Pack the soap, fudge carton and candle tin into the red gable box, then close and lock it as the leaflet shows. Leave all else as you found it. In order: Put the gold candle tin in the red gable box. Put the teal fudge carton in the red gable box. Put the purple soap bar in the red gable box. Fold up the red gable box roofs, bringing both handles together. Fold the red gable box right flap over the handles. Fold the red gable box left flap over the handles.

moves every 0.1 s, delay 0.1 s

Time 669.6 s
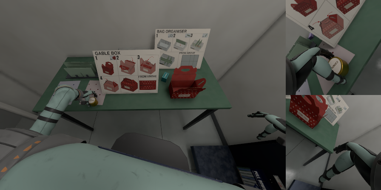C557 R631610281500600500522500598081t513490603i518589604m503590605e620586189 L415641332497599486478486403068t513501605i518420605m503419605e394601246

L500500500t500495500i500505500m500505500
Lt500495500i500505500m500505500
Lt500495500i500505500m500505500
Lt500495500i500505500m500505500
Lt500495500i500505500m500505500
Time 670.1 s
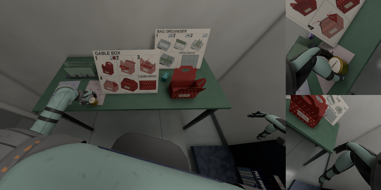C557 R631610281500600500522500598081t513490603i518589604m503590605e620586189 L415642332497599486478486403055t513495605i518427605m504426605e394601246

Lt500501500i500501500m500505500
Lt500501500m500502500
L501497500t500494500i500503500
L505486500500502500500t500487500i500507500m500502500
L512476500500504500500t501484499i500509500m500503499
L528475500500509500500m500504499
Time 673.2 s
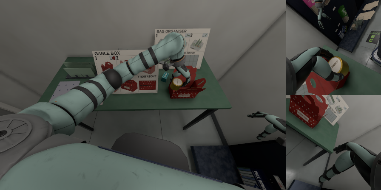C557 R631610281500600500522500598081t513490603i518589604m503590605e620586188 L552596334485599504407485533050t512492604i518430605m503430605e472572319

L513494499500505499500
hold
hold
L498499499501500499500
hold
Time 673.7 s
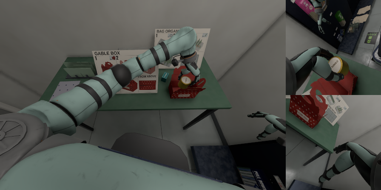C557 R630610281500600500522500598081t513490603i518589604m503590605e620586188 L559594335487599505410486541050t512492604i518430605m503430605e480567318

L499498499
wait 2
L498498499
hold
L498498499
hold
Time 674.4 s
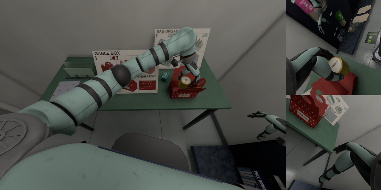C557 R631610281500600500522500598081t513490603i518589604m503590605e620586188 L559594335487599506410486541050t512492604i518430605m503430605e480567318

hold
B503503497
B511510488
B521520476
B531529466
B538535459
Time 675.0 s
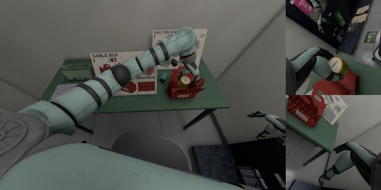C557 R630610282499600501522500598081t513490603i518589604m503590605e618586191 L558593336487599507410485541050t512492604i518430605m503430605e478568321

B541537456
B539535458
B534530464
B525523473
Lt502486499 B514513484
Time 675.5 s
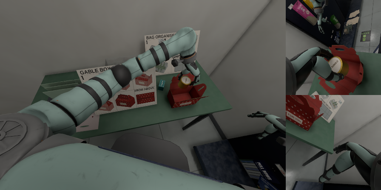C557 R631610280500600499522501598081t513490603i518589604m503590605e620586186 L560594334487599505410486541050t512492604i518430605m503430605e481567318

hold
hold
hold
hold
hold
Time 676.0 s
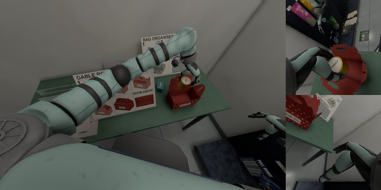C557 R630610281500600500522500598081t513490603i518589604m503590605e619586189 L559594335487599506410486541050t513493604i518430605m503430605e479567319

hold
L498498499
hold
hold
hold
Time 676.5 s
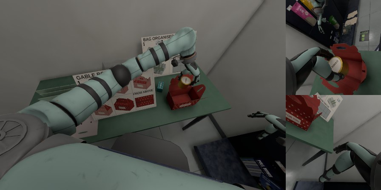C557 R631610281500600500522500598081t513490603i518589604m503590605e620586188 L559594334487599506410486541050t513493604i518430605m503430605e480567318

L498514497
L498531495
L499538495500499500500
L499539496
L499539497
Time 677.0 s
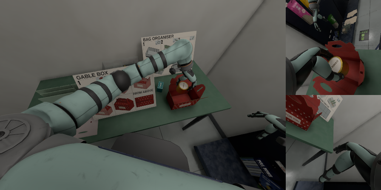C557 R631610281500600500522500598081t513490603i518589604m503590605e620586188 L559605333487599506410486540050t513493604i518430605m503430605e479574316

L499539498
L499539499
L499538499t500486499
L498535499
L499531499e503505495
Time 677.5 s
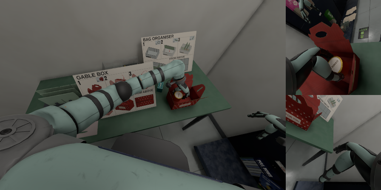C557 R631610281500600500522500598081t513490603i518589604m503590605e620586188 L559628333487599505409486540050t513493604i518430605m503430605e480584310

L499523499e502501498
L498515500t500489500i500507500m500503500e502499499
L498507499t500496500i500502500m500501500e501499500
L499500499t500501500i500499500m500499500
Lt500501500i500499500m500499500
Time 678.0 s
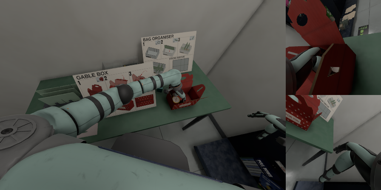C557 R631610281500600500522500598081t513490603i518589604m503590605e620586188 L559640332487599506409486540051t512493604i518429605m503430605e481585308

Lt500502500i500498500m500498500
Lt500502500i500498500m500497500
Lt500505500i500495500m500494500
Lt500504500
Lt500502500
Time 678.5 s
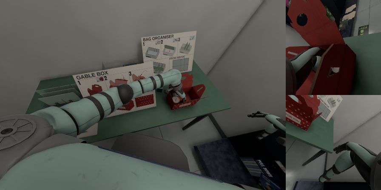C557 R631610281500600500522500598081t513490603i518589604m503590605e620586188 L559640333487599506409486540060t512498604i518425605m503425605e481585308

hold
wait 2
R487491509500495499500t500505501i500495501m500494500 L499487499
R475484520499490498500t500511501i500489501m500489500 L499473499
R468482527498488497500t500511501i500487501m500488500 L498463500
R464481530498486497500t500505500i500496500m500495500e522486538 L498456500t500502500i500497500m500497500
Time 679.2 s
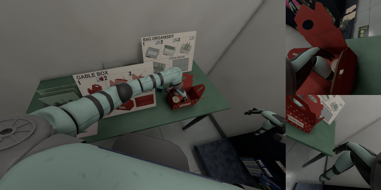C557 R625607286502600499515501599076t513495604i518583606m503584605e624583193 L559635333487599506409486540063t512499604i518423605m503423605e479584310

R462482531499485498500t500504500i500496500m500495500e519488543 L495451501500499499500t500508500i500491500m500492500
R461485532499485498500t500503500i500499500m500499500e517488547 L490448502500497499500t500511499i500488499m500488500
R460489532499485497500t500515500i500491500m500495500e512492551 L481450505499494500500
R460491533499484497500t500502500i500499500m500499500e505498553 L474453508499491500500
R459494534499484498500t500512500i500493500m500494500e498504555 L470455509500489499500
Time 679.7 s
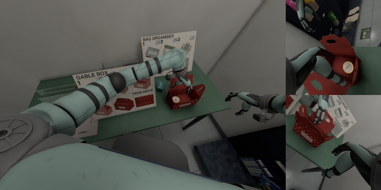C557 R603599305509600497485505599052t513509605i518572606m503575605e634576223 L553606334488599505407487533081t512509604i518411604m503411606e469573320

R458496534499485498500t500495500i500503500m500501500e492508555 L469455509500489499500
R459498533499485498500m500501500e487509555 L468455509500489499500
R459498533499485498500e482509553 L468456510500489499500
R459498533499485498500e478508552 L467458510499489500500
R459498533499485497500e474505550 L465459511499489500500
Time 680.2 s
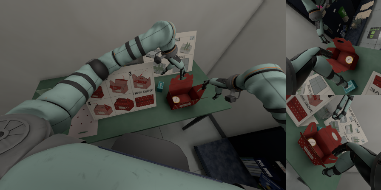C557 R584598321514599496461509591056t513506605i518574606m503574605e629579247 L539585339489599504402488515081t512510603i518411604m503411605e455565325

R459498533499485497500e471504547 L460466513500488499500
R458498533500484498500 L455473514500488499500
R458498533500484498500 L451483515500488499500
R459498533499485497500 L449490517500488499500
R459498533499485497500 L448495517499488499500
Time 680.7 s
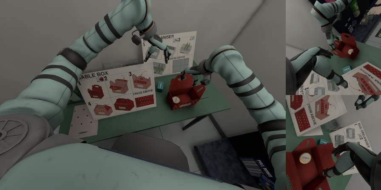C557 R561598342521598499435515574057t513505605i518574606m503574605e610578277 L514569347490600503401491490081t512510603i518411604m503411605e430555325

R460499533500485497500 L448498517500489500500
R461504531500484497500e456496530 L449499516500489500500e464503485
R463510529499483498500e455497525 L449499516500489499500
R470520523499483497500e460499518 L450499516500489499500
R478530516500483497500 L450498516500489500500
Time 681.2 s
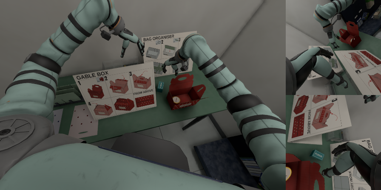C557 R542601358526597502418521554057t513505605i518574606m503575605e592575290 L488568355492600501404493471081t512510603i518411604m503411605e413555318

R487540509500483497500 L451498515500489500500
R494545503499484497500 L451498515501489500500
R498542500499487498500 L451499516501489500500
R499533498500490499500 L451499516500489500500
R500517498500494499500 L451499516500489500500e486500486
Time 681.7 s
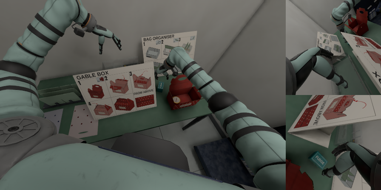C557 R536622363530595507408527527057t513505605i518574606m503575605e578579292 L460568365494600500413495452081t512510603i518411604m503411605e397553306

L451501515501489500500
R501499498 L452509515501488500500
R501499498 L455517514501488500500
L461527512501488500500
L467535510501488500500
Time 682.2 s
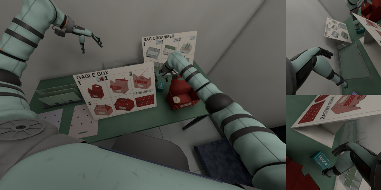C557 R536627363530595509407528522057t513505605i518574606m503575605e577580292 L431574375496600499427497432081t512510603i518411604m503411605e389555296

L472541509501488500500
L475544508501488499500
L477546507501489499500e502526492
L478546506501489500500e505526495
L478546506500489500500e506524496
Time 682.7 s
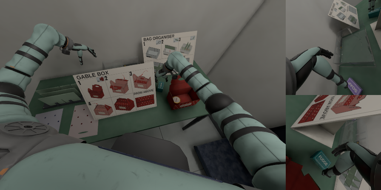C557 R536627363530595509407528522057t513505605i518574606m503575605e577580292 L416596379499600499442499419081t512510603i518411604m503411605e388565292

L478546507501489500500e508523498
L478546507501489500500e510523500
L478544506501489500500
L482537505501491500500
L488527504501493500500
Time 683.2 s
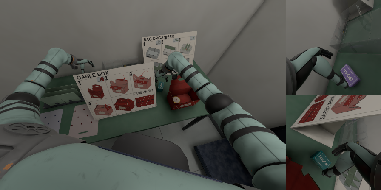C557 R536627363530595509407528522057t513505605i518574606m503575605e577580292 L403622384500600499460499408081t512510603i518411604m503411605e392577290

L495514502
L500503500
hold
hold
hold
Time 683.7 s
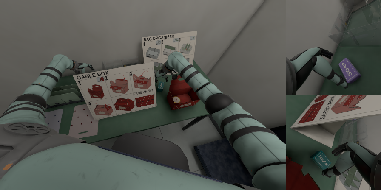C557 R536627363530595509407528522057t513505605i518574606m503575605e577580292 L399630385500600500466500406081t512510603i518411604m503411605e394580291

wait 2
R501497498 L503498499
hold
R501497498 L502497499
hold
L501498498
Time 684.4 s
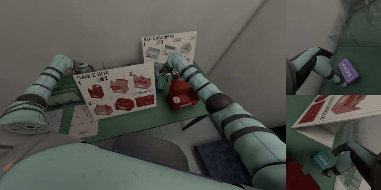C557 R536626363530595509407528522057t513505605i518574606m503575605e577580292 L400630385500600500466500406081t512510603i518411604m503411605e394580291

L501498498
R501503498
R502513498501502500500
R503520498
R502520498500502500500
